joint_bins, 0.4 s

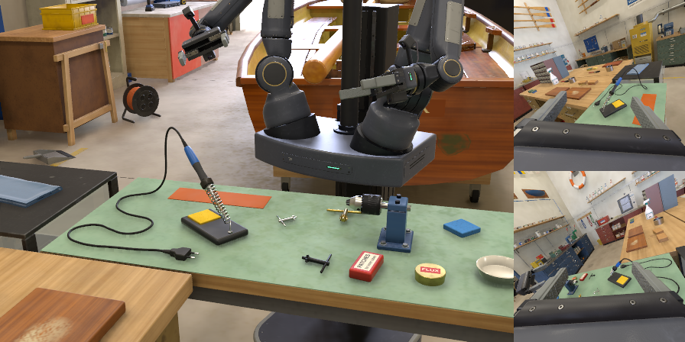R joints 54 -20 -6 138 72 86 68, 312 -256 334, 78 62 -7, 55 -75 -37, 110. L joints 35 -14 -7 149 86 68 8, 335 190 288, 79 -61 -7, -59 -71 -39, 110. Torso joints 535. Camera 1545 761 596, -77 -53 -35, -56 83 -2

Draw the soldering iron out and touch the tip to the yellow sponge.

116 121 157 120 121 94 119 143 128 128 128 128 128 128 128 255 128
